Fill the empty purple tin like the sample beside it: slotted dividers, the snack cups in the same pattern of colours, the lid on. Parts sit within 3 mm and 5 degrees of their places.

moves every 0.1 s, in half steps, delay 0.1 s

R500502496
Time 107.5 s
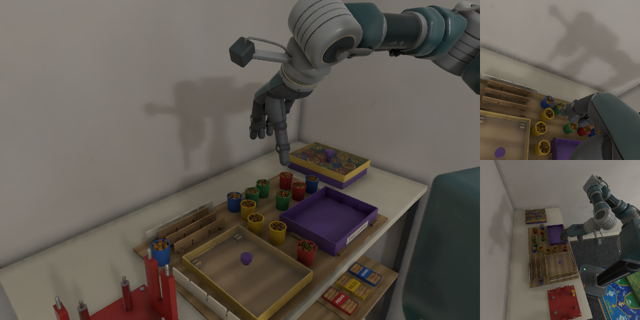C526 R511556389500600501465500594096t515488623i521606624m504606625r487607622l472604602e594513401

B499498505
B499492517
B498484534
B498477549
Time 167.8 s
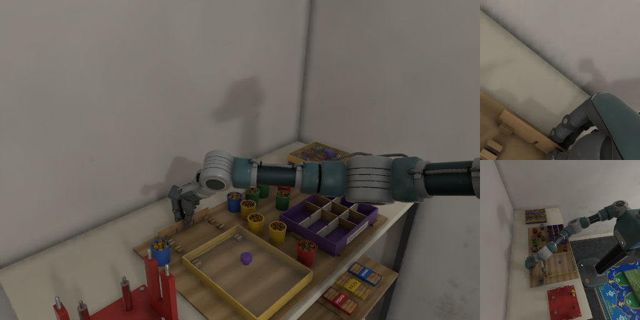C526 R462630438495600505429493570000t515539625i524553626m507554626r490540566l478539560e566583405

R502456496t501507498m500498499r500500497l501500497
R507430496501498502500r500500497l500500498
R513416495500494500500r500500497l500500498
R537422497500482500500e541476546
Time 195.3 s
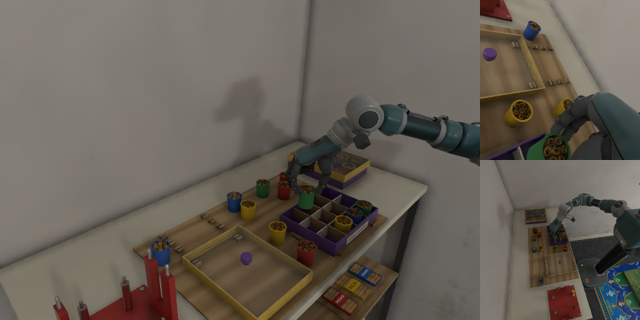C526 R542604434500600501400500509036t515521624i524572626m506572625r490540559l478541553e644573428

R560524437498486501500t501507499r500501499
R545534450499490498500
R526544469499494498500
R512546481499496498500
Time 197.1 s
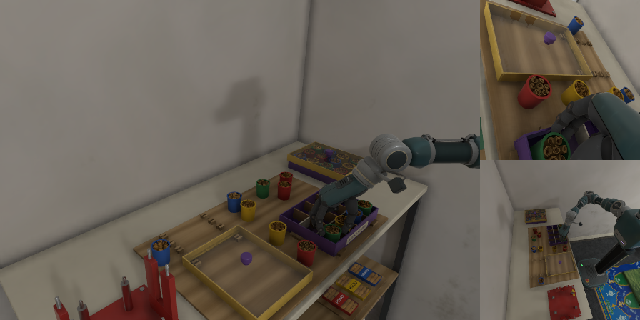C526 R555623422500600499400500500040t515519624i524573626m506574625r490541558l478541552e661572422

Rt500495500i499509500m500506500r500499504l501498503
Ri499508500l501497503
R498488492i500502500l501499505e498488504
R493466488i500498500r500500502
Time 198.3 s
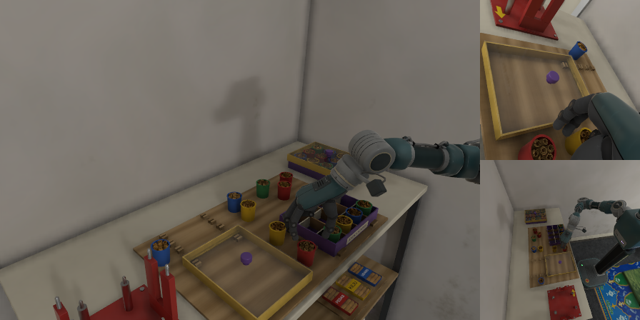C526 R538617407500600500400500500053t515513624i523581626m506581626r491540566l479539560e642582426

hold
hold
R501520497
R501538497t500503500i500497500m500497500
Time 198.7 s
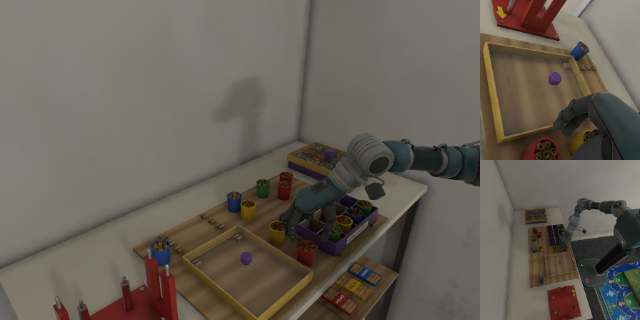C526 R537618407500600500400500500053t515513624i523581626m506581626r491540566l479539560e640583425

R501538497t500505500i500495500m500495500
R501524497i500495500m500495500
Rt500504500i500494500m500495500
R500504496t500504500i500494500m500495500
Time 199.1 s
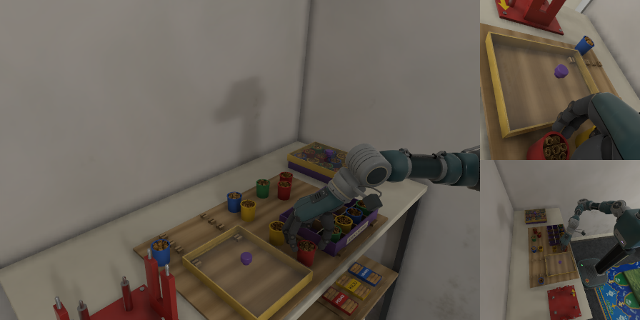C526 R537624407500600500400500500044t515517624i523576626m506576626r491540566l479539560e642585424

Rt500504500i500494500m500495500
R500500496t500504500i500494500m500495500
R500482496t500499500i500499500m500497500
R501460497t501505499i500497499m500498499
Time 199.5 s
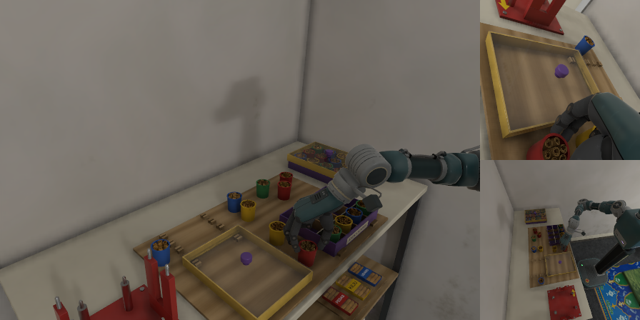C526 R537624407500600500400500500037t515519625i524571626m506571626r491540566l479539560e642585424

R503436501t501509499i500496499m500498499r500500497l500500497
R507424508l501500497
R521428527m500497499
R536444551i499495499m500496499r500500497l501501497
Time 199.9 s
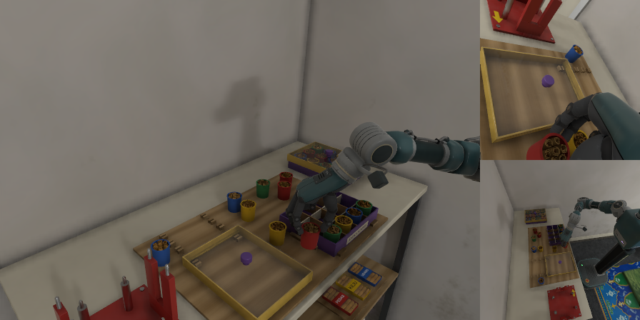C526 R538610409500600500400500500036t515520624i524571626m507571625r491540563l479539557e641581426

R554468573
R565488587r499500497
R569500594r499501497l500500498
R570500596
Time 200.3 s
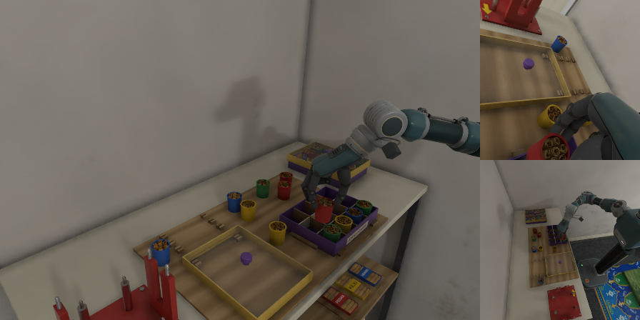C526 R550604425500600500400500500036t515520625i524571626m507571625r490540560l479540554e653571426

R569502594502500499500
R568502592r500501499l500501499
R563506588
R559508581
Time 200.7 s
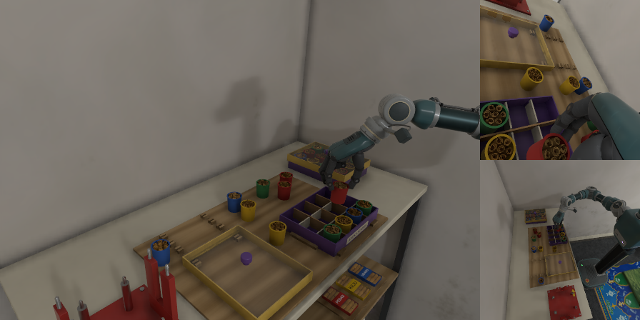C526 R564605446500600500400500500036t515520625i524571626m507571625r490541558l479541553e665563421

R549520564
R536530546
R521542525
R509544511
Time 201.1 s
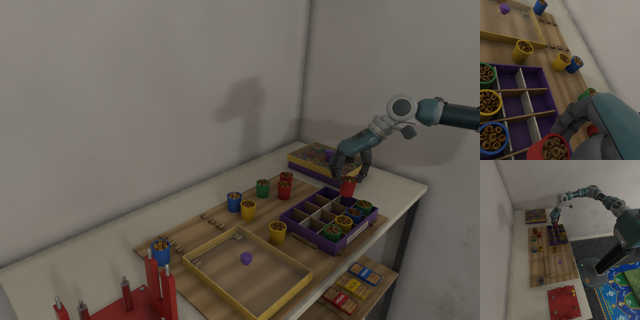C526 R573609459499600500400499500036t515520625i524571626m507571625r490541558l478541553e669561420

R503530501e490508506
hold
R501498497502502499500
hold
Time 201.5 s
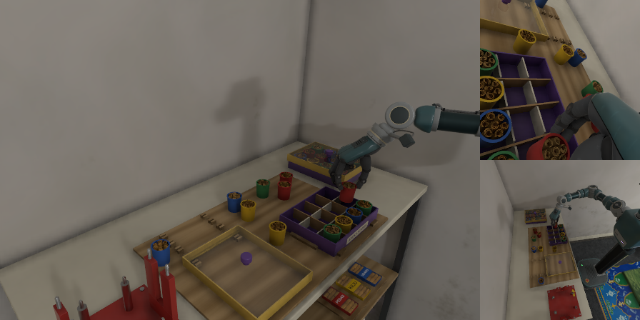C526 R573614460500600500400500500036t515520625i524571626m507571625r490541558l478541553e669561419

hold
R496520498500500496500
R494538497498500492500
R494546497499500494500
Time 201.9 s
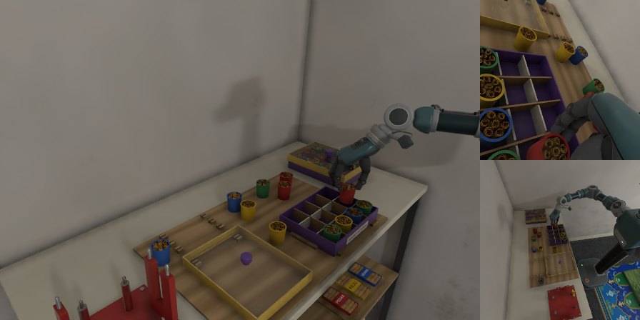C526 R573616460502600500400502500036t515520625i524571626m507571625r490541558l478541553e668562420

R498538497501500497500t500506499i500496499m500498499r500501499
R500524496t500502500i500499500m500499500r500501500
R501512495t500499500i500501500m500501500r500499500
Rt500499500i500502500m500501500r500499500
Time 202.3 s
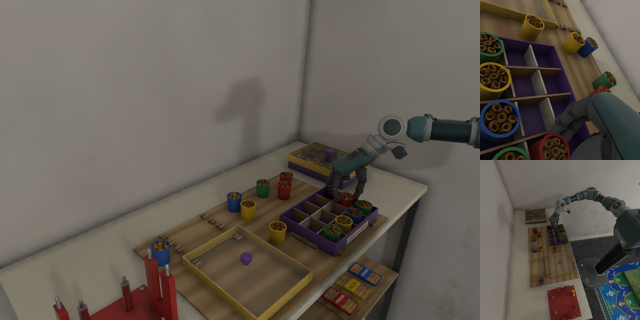C526 R573623460504600499400504500037t515519625i524571626m507571625r490542558l478541553e666565420

R501502497t500498500i500502500m500502500
Rt500498500i500503500m500503500
Rt500495500i500507500m500507500r500500501l500500501
Rt500495500i500508500m500507500r500499504l500500503
R500498496t500497500l500499503
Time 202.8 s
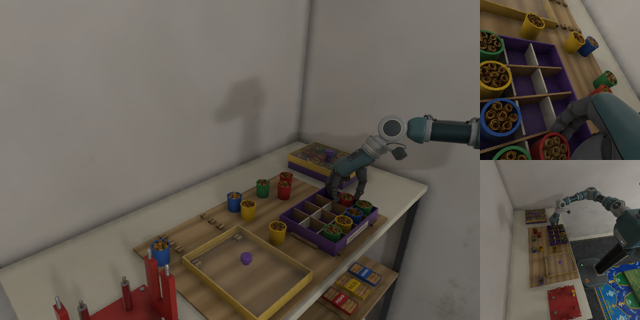C526 R573624460504600499400504500044t515516625i524575626m507575626r490541558l478541553e666565420

R496478500i500502500l500500503
R488456507500502500500r500500502l500500502
R467450524501504502500m500501500r500500502l500500502
R445462544501508502500r500500502
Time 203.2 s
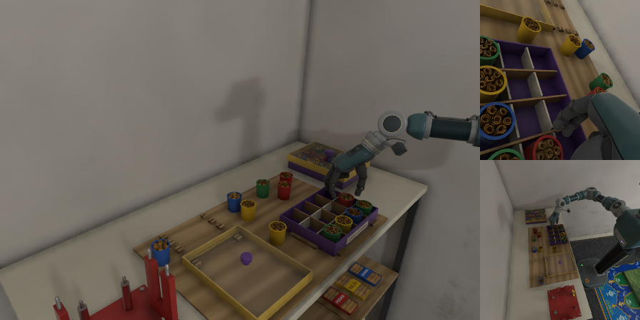C526 R572619461504600499400504501052t515513625i524580626m507580626r490540562l478541556e665565421

R423480563499510503500r500500502l500500501
R413492574501512502500r500500502l500500501
R410498576501512502500r500500502
R412500575501512502500l501499502
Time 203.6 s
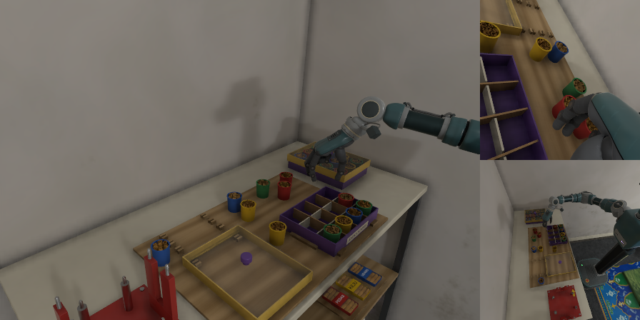C526 R557614474502600499400502507053t515513625i524580626m507581626r490540564l478540558e649572427

R418504566501510502500r500500501
R429508557504510502500l501499501
R448514542504508502500
R465522527503506501500
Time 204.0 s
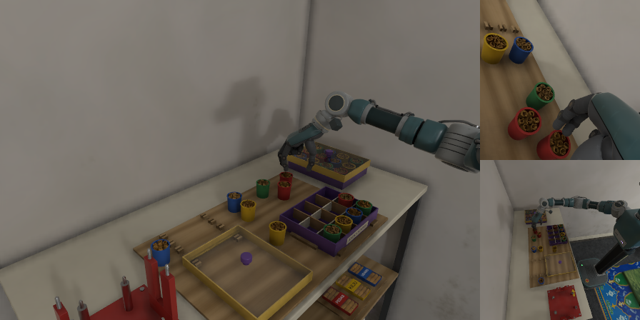C526 R540614488501600499401501514053t515513625i524580626m507581626r490540566l479539560e625574431

R484518512
R497508502
hold
hold
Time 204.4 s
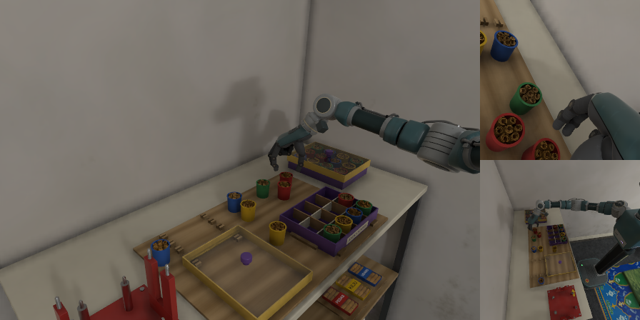C526 R535617493500600499401501517053t515513625i524580626m507581626r490540566l479539560e617574431

R501520495
R501536495t500503500i500497500m500497500
R501536495t500505500i500495500m500495500e476502495
R502518496i500495500m500495500
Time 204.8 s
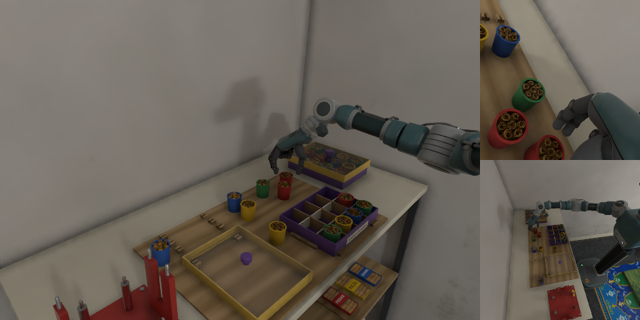C526 R535621493500600500401500517052t515513625i524580626m507580626r490540566l479539560e616576431

R504506495t500505500i500494500m500495500
Rt500505500i500494500m500494500
Ri500494500m500495500
R501496495t500501500i500498500m500494500
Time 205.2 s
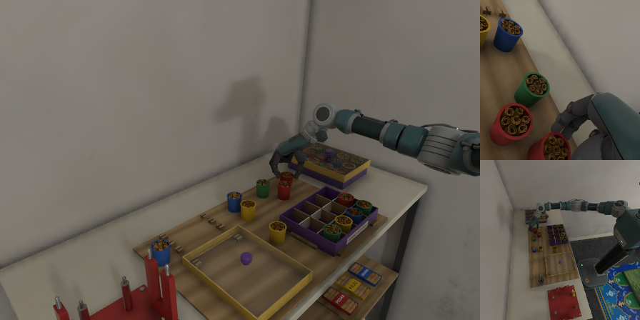C526 R535623493500600500401500517039t515519625i524573626m507573626r490540566l479539560e617576430

R501480495t500503499i499498499m500499499
R500460493t501508499i499496499m500498499r500500498l500500499
R502434492t501509498r500500497l500500497
R507420484
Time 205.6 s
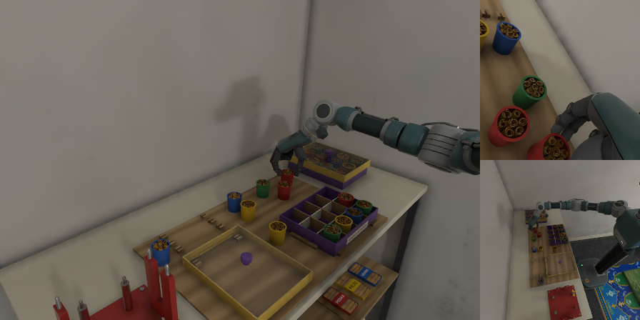C526 R535620493500600500401500517037t515519625i524571625m507571625r490540566l479539559e617574431

R521426465501498502500m499497499r500500497
R536444442501494502500t500506499r500500497l501501498
R553470420500490500500t500507499i500495499l501501498
R561488406500488500500r500500497l500501498e591498489
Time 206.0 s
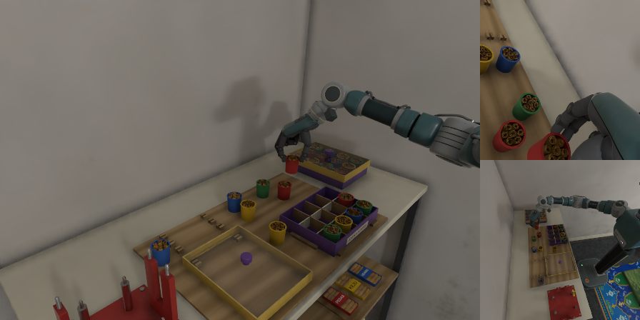C526 R539606487500600501401500515036t515520624i524571626m506571625r490540562l479540556e626571432

R566500399500488500500r500501498l500500498
R565502397499490498500l500500498
R562504399499490498500r500501498l500501498
R557510407498488501500
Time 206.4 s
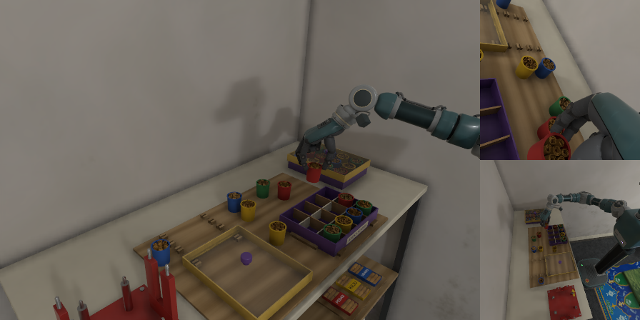C526 R552605468500600501400500507036t515520624i524571625m506571625r491541559l479540554e648570428

R546522424498490501500
R536532442500494500500r499501499
R521540465499496498500
R511542480
